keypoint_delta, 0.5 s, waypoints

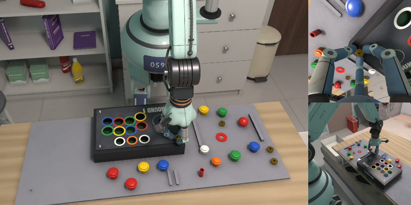R 75 726 594, 0 100 -1, -34 1 94, 16, tips 0 -16 147, 14 8 146, -14 8 146. Base. Camera 1583, 0 70 71, 100 -1 0

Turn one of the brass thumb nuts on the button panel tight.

R501500500535500524463499475t500493500i505503500m494503500
